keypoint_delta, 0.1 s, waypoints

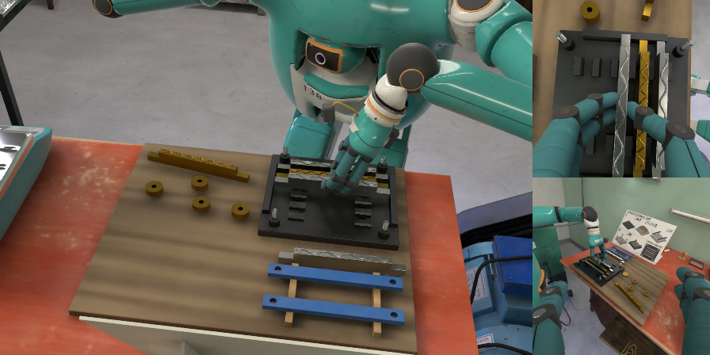R -127 407 1120, 42 32 -85, -83 -23 -50, 126, tips 0 -75 146, 12 74 147, -12 74 147. L 133 665 815, -38 93 5, 11 -1 99, 6, tips 0 12 145, 12 -11 146, -12 -10 147. Base. Camera 725, 2 63 78, 100 -3 0

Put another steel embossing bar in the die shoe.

R500500500 L501506500498500494500500505t500476487i500519491m500520490 B501500500
